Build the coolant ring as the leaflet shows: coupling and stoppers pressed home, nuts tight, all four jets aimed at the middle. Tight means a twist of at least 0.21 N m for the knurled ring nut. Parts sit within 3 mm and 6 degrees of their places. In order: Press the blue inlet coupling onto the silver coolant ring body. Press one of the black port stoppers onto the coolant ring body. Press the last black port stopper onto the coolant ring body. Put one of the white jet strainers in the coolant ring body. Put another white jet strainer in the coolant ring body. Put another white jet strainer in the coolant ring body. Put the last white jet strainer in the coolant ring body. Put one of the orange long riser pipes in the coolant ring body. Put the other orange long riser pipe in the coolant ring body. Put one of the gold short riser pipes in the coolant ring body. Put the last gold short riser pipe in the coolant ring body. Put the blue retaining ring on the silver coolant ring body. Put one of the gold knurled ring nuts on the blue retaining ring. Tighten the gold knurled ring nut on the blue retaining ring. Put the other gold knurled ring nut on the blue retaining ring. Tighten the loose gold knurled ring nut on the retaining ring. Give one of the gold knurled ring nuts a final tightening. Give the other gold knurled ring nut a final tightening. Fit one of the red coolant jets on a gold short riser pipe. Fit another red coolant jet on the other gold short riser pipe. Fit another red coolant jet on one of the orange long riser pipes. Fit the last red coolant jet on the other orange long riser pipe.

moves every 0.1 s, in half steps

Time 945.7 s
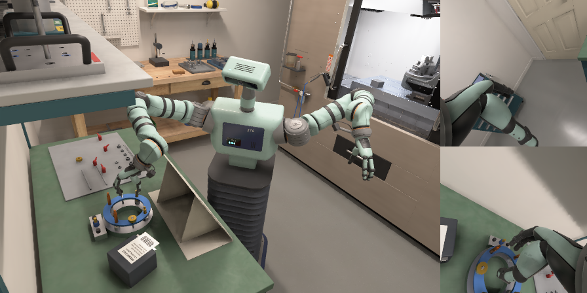C529 R427665460501600500400501497046t513510604i521568605m505569605e423611530 L628642471500600500480500598080t513510603i518411604m503410605e656608561

R488398516
R472414536
R451442561500502500500
R436468575
R428488582
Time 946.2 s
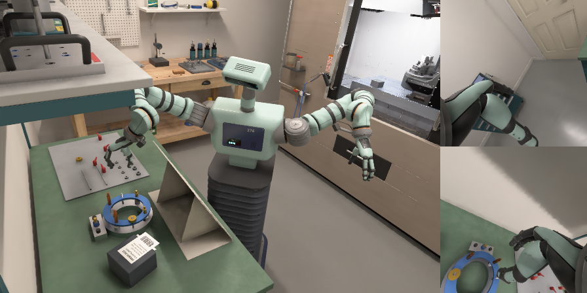C529 R417646472501600499400501498046t513510604i521568605m505569605e418604545 L628642471500600500480500598080t513510603i518411604m503410605e656608561

R427498584
R429498584
R431498583503502501500
R431500583
R431500583
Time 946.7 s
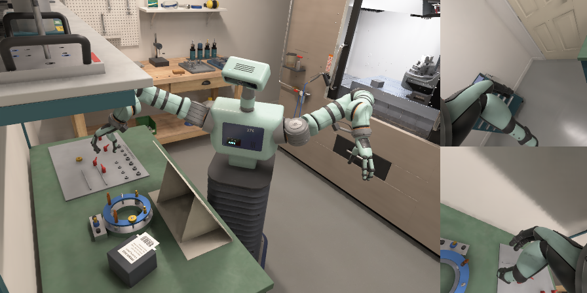C529 R398645494501600500400501498046t513510604i521568605m505569605e408611569 L627642471500600500480500598080t513510603i518411604m503410605e656608561

R431498583
R431498583
R431498583
R434496583
R434498583
